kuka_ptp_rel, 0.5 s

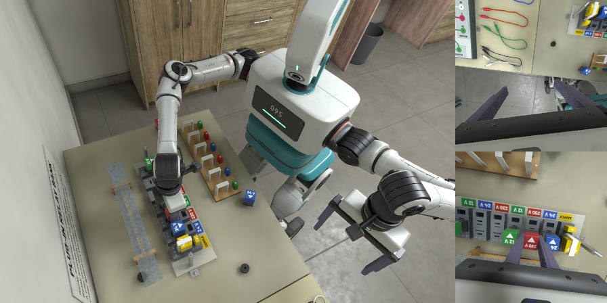R joints 105 4 -106 61 -70 84 -111, 544 -16 74, 0 0 -100, 26 97 0, 34. L joints 160 69 -124 103 -60 116 -146, 335 390 278, 0 0 -100, 0 -100 0, 128. Torso joints 217. Base. Camera 753 350 952, -46 -40 -80, -74 67 10

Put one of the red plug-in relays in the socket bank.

R: PTP_REL {A1 -2.07, A2 -0.17, A3 -0.79, A4 0.03, A5 -1.13, A6 -1.80, A7 0.15}
R: GRIP(23.9)
L: PTP_REL {A1 -0.38, A2 -0.33, A3 -0.11, A4 -0.44, A5 -0.07, A6 -0.23, A7 -0.30}
